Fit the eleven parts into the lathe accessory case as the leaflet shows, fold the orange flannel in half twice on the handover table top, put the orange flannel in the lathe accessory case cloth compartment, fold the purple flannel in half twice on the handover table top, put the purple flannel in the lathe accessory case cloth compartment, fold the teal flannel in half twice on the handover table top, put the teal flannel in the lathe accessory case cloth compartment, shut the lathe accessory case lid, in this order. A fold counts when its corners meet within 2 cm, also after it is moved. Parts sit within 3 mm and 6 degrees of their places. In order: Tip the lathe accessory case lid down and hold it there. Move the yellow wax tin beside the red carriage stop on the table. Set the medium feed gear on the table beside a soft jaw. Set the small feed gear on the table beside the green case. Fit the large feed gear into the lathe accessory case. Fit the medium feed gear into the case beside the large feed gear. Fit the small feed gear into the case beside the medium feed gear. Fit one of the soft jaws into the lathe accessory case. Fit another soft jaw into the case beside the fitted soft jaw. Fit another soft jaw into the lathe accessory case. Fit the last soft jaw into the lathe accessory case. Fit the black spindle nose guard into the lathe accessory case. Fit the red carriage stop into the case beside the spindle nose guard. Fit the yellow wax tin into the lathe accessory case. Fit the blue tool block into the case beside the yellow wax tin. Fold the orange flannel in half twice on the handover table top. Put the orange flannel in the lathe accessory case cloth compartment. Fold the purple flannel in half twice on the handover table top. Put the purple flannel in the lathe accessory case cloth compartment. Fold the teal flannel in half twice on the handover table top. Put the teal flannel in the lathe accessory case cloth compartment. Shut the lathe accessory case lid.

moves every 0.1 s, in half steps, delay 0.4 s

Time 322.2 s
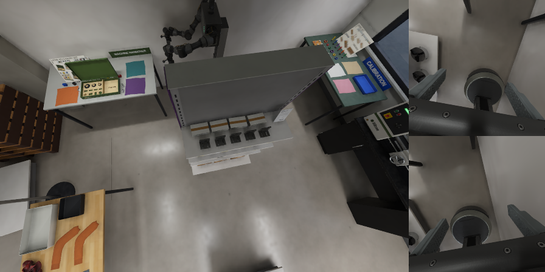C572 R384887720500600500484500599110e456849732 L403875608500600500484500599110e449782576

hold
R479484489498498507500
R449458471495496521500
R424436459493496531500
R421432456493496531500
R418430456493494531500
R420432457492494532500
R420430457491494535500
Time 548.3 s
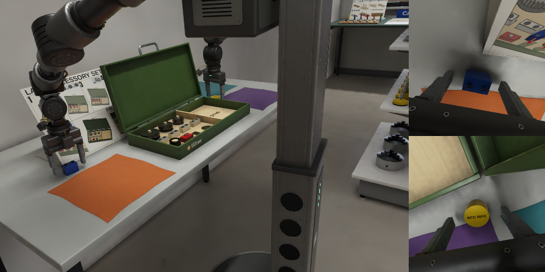C524 R507624647500600500430500571086e554520628 L381626491500600500567500574085e413520455

hold
hold
R500500500500500500495 L500500500500500500495
hold
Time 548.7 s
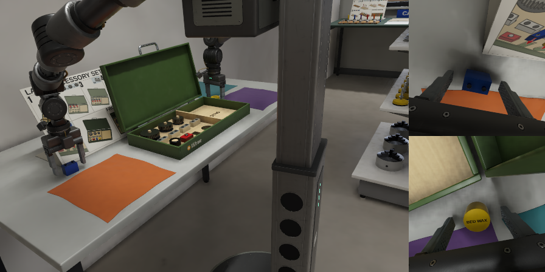C524 R507627647500600500430500571086e553522627 L381626491500600500567500574085e413520455

hold
R500498500500500500495
R500498500500500500495 L500500500500500500495
R500498500500500500495
R500500500500500500495 L502500498500500500495
R500500500500500500495
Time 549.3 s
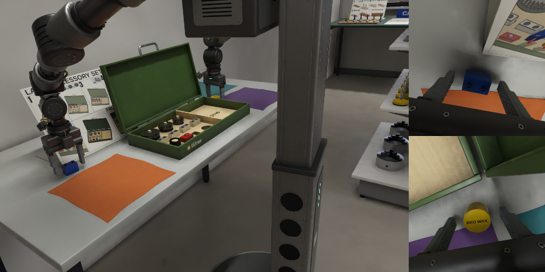C524 R507627647500600500430500571081e553522627 L381627491500600500567500574080e413520455

R500500500500500500495 L500500500500500500495
R500500498500500500495
R500500500500500500495 L500500500500500500495
R500500500500500500495
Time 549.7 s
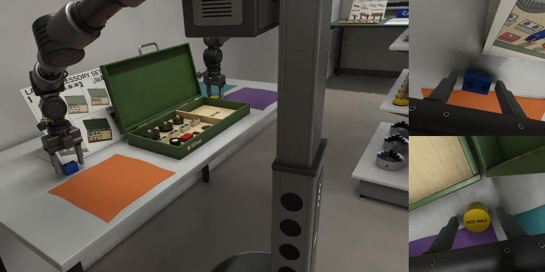C524 R507627647500600500430500571071e553522627 L381627491500600500567500574070e413520455

R500500500500500500495 L500500498500500500495
R500500498500500500495
R500500500500500500495 L500498500500500500495
R500498500500500500495
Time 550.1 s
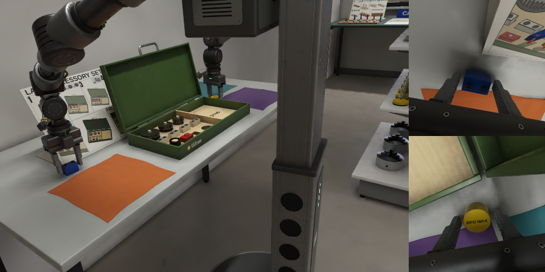C524 R507627647500600500430500571061e553522627 L381627491500600500567500574060e413520455

R500498500500500500495 L500500500500500500495
R500500500500500500495
R500500500500500500495 L500500500500500500495
hold
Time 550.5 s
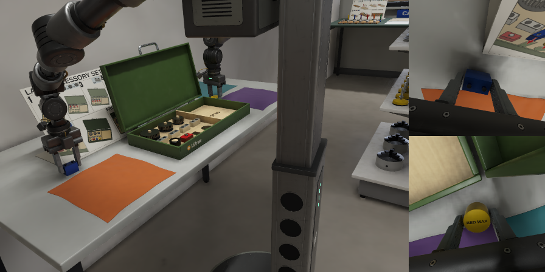C524 R507627647500600500430500571051e553522627 L381627491500600500567500574050e413520455

R500500500500500500495
hold
L500498500500500500495
hold
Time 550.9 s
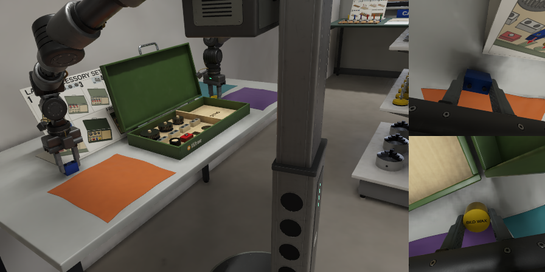C524 R507627647500600500430500571043e553522627 L381627491500600500567500574044e413520455

hold
R502488498 L500488500
R502476498e510480510 L500474500
R504460498 L504458496
R508448496 L512450492
R508436492 L516440488e468456448
R512434488 L524438486500502500500
R512446472500498500500 L534446490500508500500
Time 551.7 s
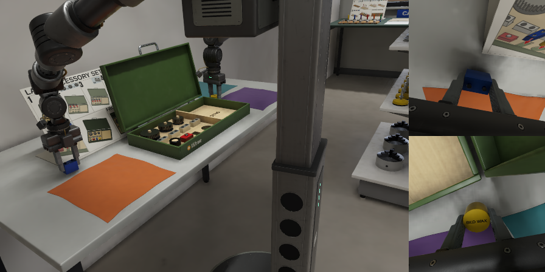C524 R507624647500600500430500571043e554521628 L381624491500600499567500574044e412519453

R512462450500496500500 L546464494500516500500
R512478422498494500500 L558480500500524498500
R512492406498492500500 L564490500500528498500
R510498396500492500500 L570494504500532500500
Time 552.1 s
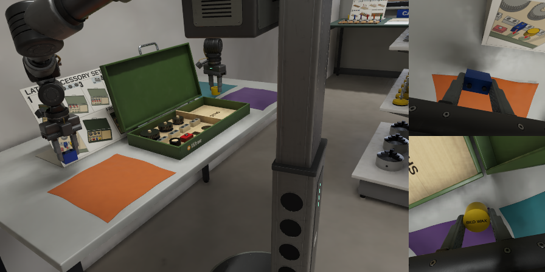C524 R508614646500600500430500571043e559514631 L383615490500600500567500574044e406511443

R506500396500492500500 L570496504500532500500
R500500396498494500500 L572496504500532500500e500498502
R492500402498496500500 L570496504500530498500e500498506
R484500406 L568496504500530498500e502500508
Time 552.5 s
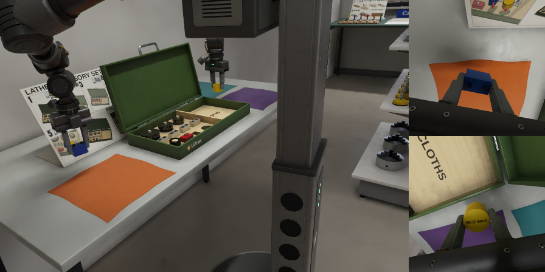C524 R511607631500600500427500569043e565511631 L395608489500600500578500563044e404508438

R476500406e444528494 L570496504500530498500e502504512
R472498408e424516498 L570494502500532500500e504504516
R472498412e412510500 L570496502500532500500e506504520
R472500410e404510492 L570494504500532500500
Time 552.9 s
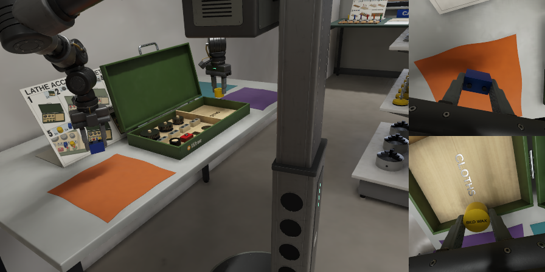C524 R511607611500600500424500566043e564515629 L409608490500600500590500544044e404508437

R472500410e394508488 L570496504500530500500
R472500410e384504480 L572494504500530500500
R474498410e376498474 L566496502500528498500
R474498410e372496464 L542496502500518498500
